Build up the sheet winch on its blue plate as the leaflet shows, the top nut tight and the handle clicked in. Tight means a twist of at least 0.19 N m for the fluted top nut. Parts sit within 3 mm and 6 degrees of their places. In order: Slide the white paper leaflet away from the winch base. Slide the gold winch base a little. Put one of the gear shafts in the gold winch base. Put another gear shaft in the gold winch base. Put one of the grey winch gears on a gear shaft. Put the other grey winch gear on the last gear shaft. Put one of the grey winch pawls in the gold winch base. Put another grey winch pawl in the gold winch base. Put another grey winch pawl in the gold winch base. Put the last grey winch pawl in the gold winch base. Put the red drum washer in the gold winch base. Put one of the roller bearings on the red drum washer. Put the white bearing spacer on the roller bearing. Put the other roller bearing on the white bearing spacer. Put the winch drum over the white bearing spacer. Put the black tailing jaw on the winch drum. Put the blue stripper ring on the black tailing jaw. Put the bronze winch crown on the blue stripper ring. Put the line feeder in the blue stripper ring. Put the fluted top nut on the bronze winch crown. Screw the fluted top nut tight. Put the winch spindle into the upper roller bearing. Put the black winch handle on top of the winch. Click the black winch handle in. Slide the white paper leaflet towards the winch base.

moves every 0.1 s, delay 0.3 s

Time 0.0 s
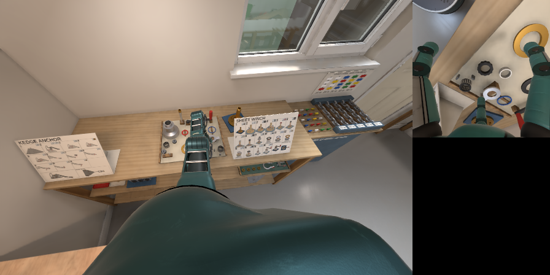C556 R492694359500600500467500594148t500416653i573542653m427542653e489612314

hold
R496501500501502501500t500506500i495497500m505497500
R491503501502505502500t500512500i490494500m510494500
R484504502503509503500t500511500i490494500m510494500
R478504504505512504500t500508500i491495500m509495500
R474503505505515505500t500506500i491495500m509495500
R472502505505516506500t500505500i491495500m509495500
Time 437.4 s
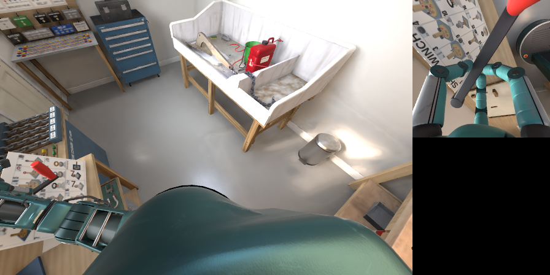C556 R339628271487599496589510455015t500476654i510506649m490506649e419604256

Ri492489493m509488493 B500501468
R500499498i492489493m509488493 B501501480
Ri492489493m509488493
R500500498501499500500i492489493m508488493 B504501501
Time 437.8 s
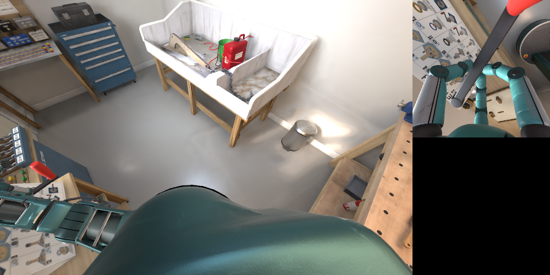C556 R339628271487599496589510455015t500476654i510506649m490506649e419604256

Ri492489493m508488493 B509501510
Ri492489493m508488493 B517501517
Ri492489493m508488493 B524501523
R499500502i492489493m508488493 B531501528
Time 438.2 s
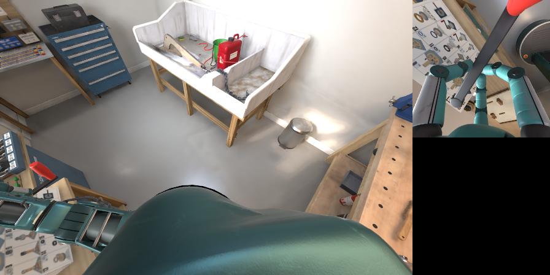C556 R339628271487599497589510456015t500476654i510506649m490506649e419605257

Ri492489493m508488493 B537501533
Ri492489493m508488493 B543502540
R499500500i492489493m508488493 B549502548
R499500499i492489493m508488494 B554503554
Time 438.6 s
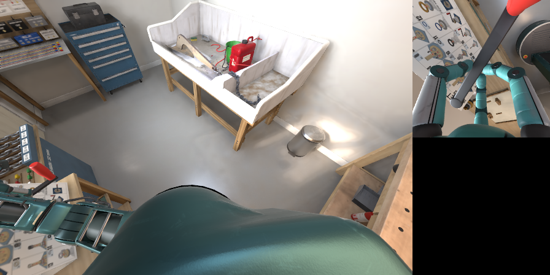C556 R339628271487599497589510456015t500476654i510506649m490506649e419605256

Ri492489493m508488494 B559503558
Ri493489493m508488494 B563504563
Ri493489493m508488493 B567504567
Ri493489493m508488493 B570505571
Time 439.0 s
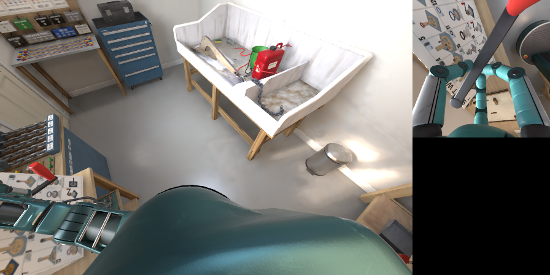C556 R339628270487599497589510456015t500476654i510506649m490506649e419605256

Ri493489494m508488494 B572505573
R499500499i493489494m507488494 B574505575
Ri493489494m507488494 B576505576
Ri493489494m508488494 B577505578
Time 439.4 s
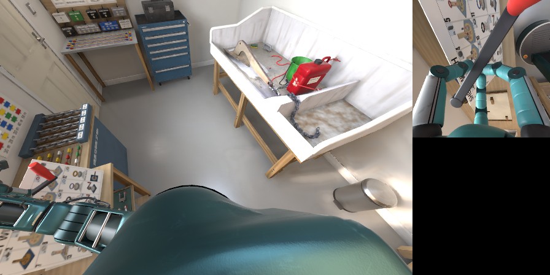C556 R339628270487599497589510456015t500476654i510506649m490506649e419605256

Ri493489494m508488494 B577506578
Ri493489494m507488494 B575506577
Ri493489494m507488494 B574505575
Ri493489494m507488494 B571505572
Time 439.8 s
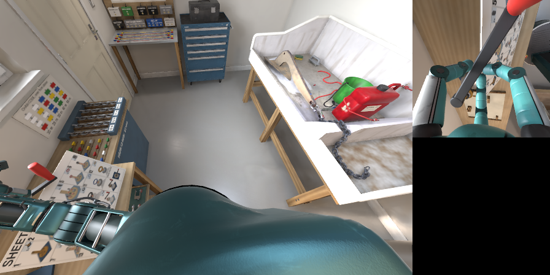C556 R339628270487599497589510456015t500476654i510506649m490506649e419604255

Ri493489494m507487494 B569505570
Ri493489494m507487494 B565504566
Ri493489494m507487494 B562504561
Ri493489494m507487494 B557503557
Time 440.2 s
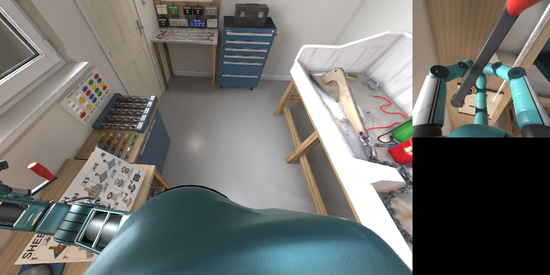C556 R339628270487599497589510456015t500476654i510506649m490506649e419604255

Ri494489494m507487494 B552503552
Ri494489495m507487494 B547502545
R501499499i494489495m507487494 B541502540
Ri494489495m507487494 B534502533
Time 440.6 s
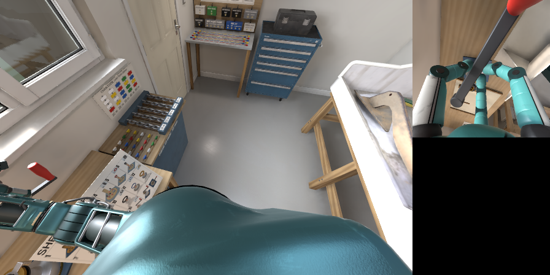C556 R339628270487599497589510456015t500476654i510506649m490506649e419604255

Ri493488494m507487494 B527501527
Ri493488494m507487494 B521501517
R502498500i494488494m507487494 B514501511
Ri494488494m507487494 B507501506
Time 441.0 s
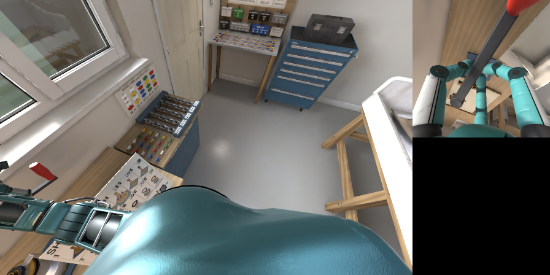C556 R339629270487599497589510456015t500476654i510506649m490506649e420605255

Ri494488494m507487494
Ri494488494m507487494
Ri494488494m507487494
Ri494488494m507487494
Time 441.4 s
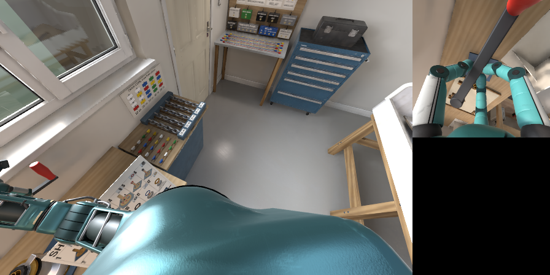C556 R339628271487599497589510456015t500476654i510506649m490506649e420605256

Ri494488494m507487494
Ri494488494m507487494
R500499500i494488494m507487494
Ri494488494m506487494
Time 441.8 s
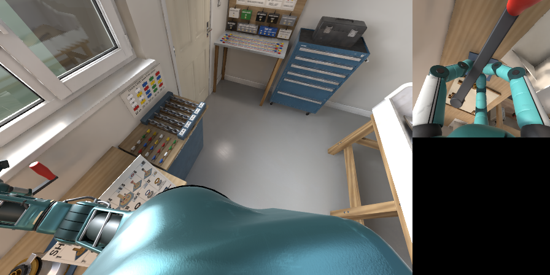C556 R339628271487599497589510456015t500476654i510506649m490506649e419605256

Ri494488494m506487494
Ri494488494m506487494
R500501498i494488494m506487494
R499507490501498499500i494488494m506487494
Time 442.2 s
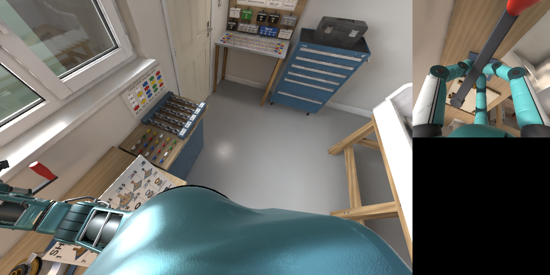C556 R339628271487599497589510456015t500476654i510506649m490506649e419605256

R498515480502495498500i494488494m506487494
R497523469502492498500i494488495m506487495
R497529461502490498500i495488495m506487495
R498533456503489499500i495488494m506487494
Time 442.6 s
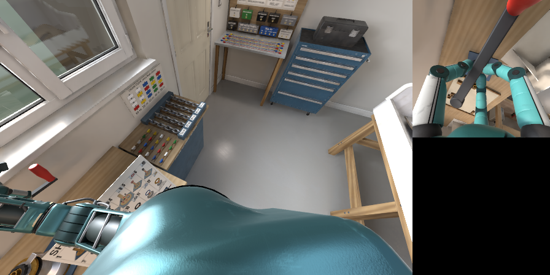C556 R338631267489599497591509459015t500476654i510506649m490506649e419605253

R498532457503490499500i494488494m506487494
R499530462503491499500i494488494m506487494
R499525471503492500500i495488494m506487494
R500523482502494501500i495488495m506487495
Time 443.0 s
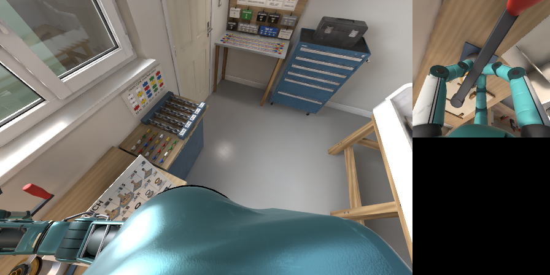C556 R337644250492600500596508473015t500476654i510506649m490506649e422610245

R500517491501497501500i495488495m506487495
R501509497t500528486i495488495m506487495
Ri495488495m506487494
Ri495488495m506487494
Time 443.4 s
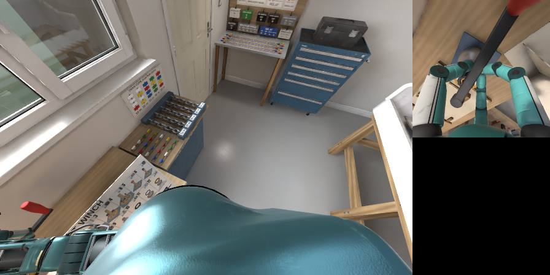C556 R337654242491600502598509481015t500476654i510506649m490506649e424612241

Ri495488495m506487494
R500499500i495488494m506487494
Ri495488494m506487494
R500499500501500500500i495488494m506487494
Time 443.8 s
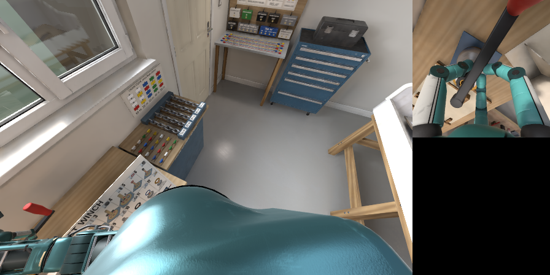C556 R337655241491600502598509481015t500476654i510506649m490506649e424613241

R501500499503500499500i495488495m506487495
R501501499504500499500i495488495m506487494
R501501499504500499500i495488495m506487494
R501501499504500499500i495488495m506487494
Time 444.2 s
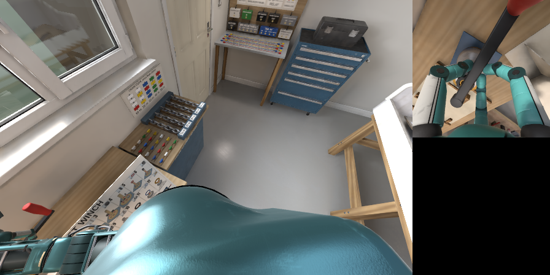C556 R337655241492600503598509481015t500476654i510506649m490506649e424612240

R501501499504500499500i495488495m506487495
R501501499504500499500i495488495m506487495
R501500500504500499500i495488495m506487495
R501501500504500500500i495488495m506487494
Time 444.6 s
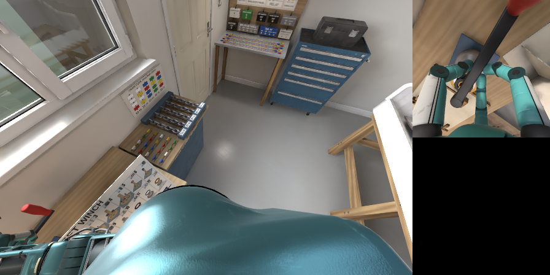C556 R337656241493599509598508482015t500476654i510506649m490506649e423612239

R501502500504500500500i495488495m506487494
R501503499i495488495m506487494
R500504499i495488494m506487494
R500506500i495488495m506487495
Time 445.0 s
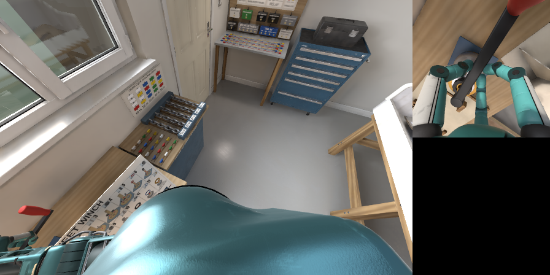C556 R338656241494599514598508482015t500476654i510506649m490506649e423612237

R500507500i495488495m506487495
R501507500i495488495m506487495
R501506500i495487494m505487494
R501505500i495487494m505487494
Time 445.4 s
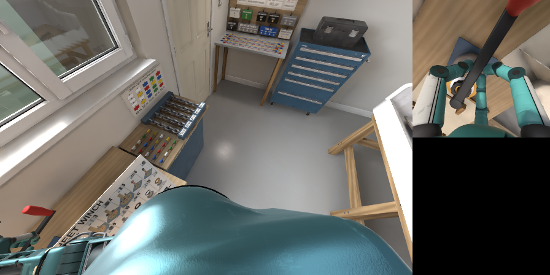C556 R337659241494599514598508482015t500476654i510506650m490506649e423612237

R500502500i495487494m505487495
Ri495487495m505488496
Rt500528485i495487494m505488496
Rt500525487i493492495m506492496
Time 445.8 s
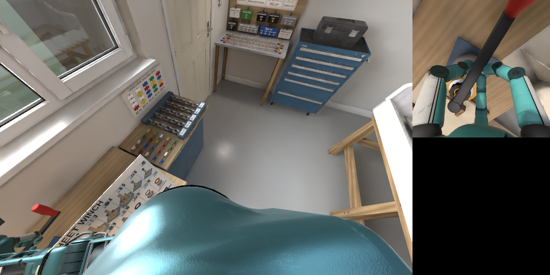C556 R338661241494599514598508482015t500476654i510506650m490506648e424612237

Rt500512496i498495498m502495499
Rt500499500i501500500m501500500
Rm499500500
Rt500499500i502501500m498501500
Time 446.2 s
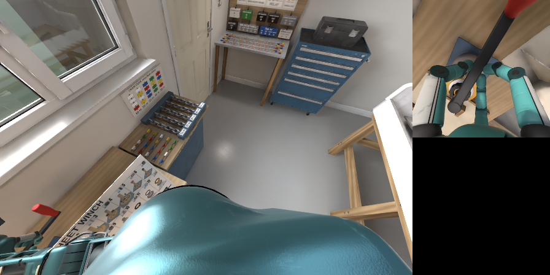C556 R337661241494599514598508482016t500475654i510506650m490506648e424612237

Rt500500499i502501500m498501500
Rt500497499i504502500m497502500
Rt500494498i511506501m489506502
Ri513507502m487507503
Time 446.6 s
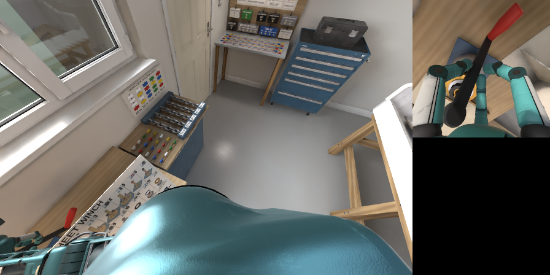C556 R338661241494599515598508482021t500473655i513507650m488507649e424612237

Rt500498499m489506503
Ri506503501m493504502
hold
hold
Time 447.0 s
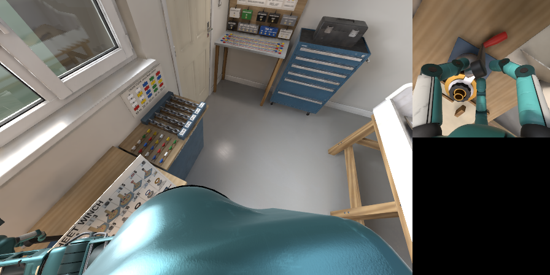C556 R338661241494599515598508482042t500467653i524514652m476514651e424612237

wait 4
R500495500
R500488500
R500484500
R500485500
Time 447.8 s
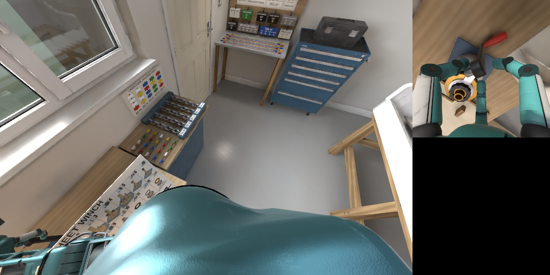C556 R338660241494599515598508482046t500468653i527515652m473516652e424612237

R500490500
R500495500
hold
hold
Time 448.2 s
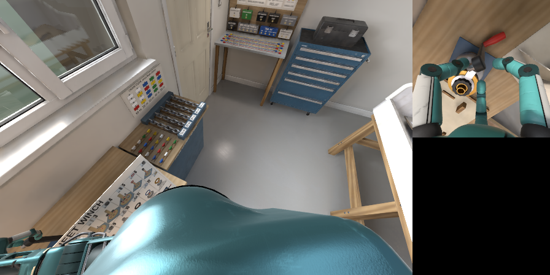C556 R337655241494599515598509482046t500468653i527515652m473516652e423611237

R498499493t500504500i498499500m503498500
R496499486t500505500i497498500m504498500
R495499482t500505500m504498500
R495499482t500505500i497498500m504498500
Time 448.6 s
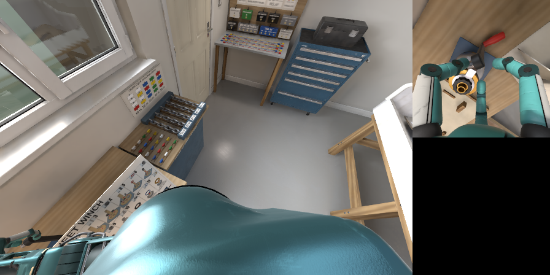C556 R337654240494599515598508482045t500469653i526515652m474515652e423610236

R494498482t500505500i497498500m504498500
R494499483t500505500i497498500m504498500
R495499483t500505500i497498500m504498500
R495499482t500505500i497498500m504498500
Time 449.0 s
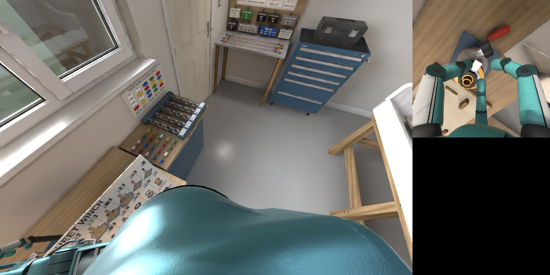C556 R335654233494599515598508482034t500476653i523513652m478512652e420606232

R495498482t500505500i497498500m504498500
R495499482t500505500i497498500m504498500
R495502485t500505500i497498500m504497500
R496505489t500505500i496498500m504497500
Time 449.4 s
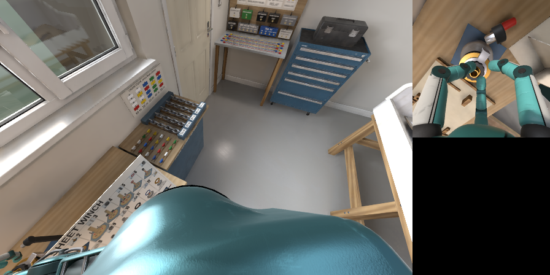C556 R333653226494599515598508482023t500482653i519511652m483510652e418600228

R498504494t500505500m504497500
Rt500505500i496498500m505497500
R500500500t500505500i496498501m505497500
Rt500505500m505497500
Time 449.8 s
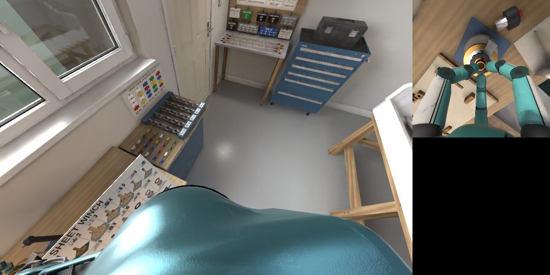C556 R331655221494599515598508482012t500488653i515509652m488507653e416594225

Rt500504500i496497500m505497500
Ri495497499m505497499
R500501501i495497499
R500503501i495497500
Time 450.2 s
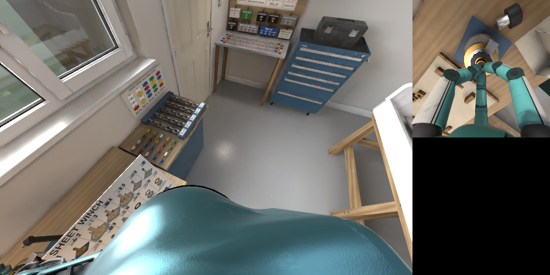C556 R331655221494599515598508482003t500493653i511506653m492505654e416594225

R501504500i495497500
R501504500t500506497i496498497m507496496
R500504500t500505497i496498497m507496497
R500504500t500505497
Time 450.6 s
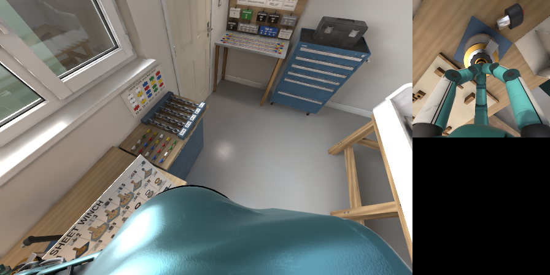C556 R331656221494599515598508482000t500493654i508504654m493504654e416594225

R500504500t500506497i495497497m508496496
R501504500
R500504500t500505497m507496496
R500504500
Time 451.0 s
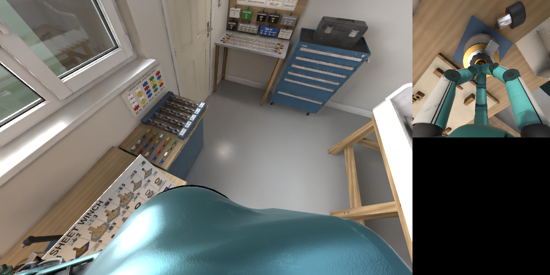C556 R331658221494599515598508482000t500493653i508504653m493504654e415593225

R500504500
R500504500
R500503500m506496496
hold
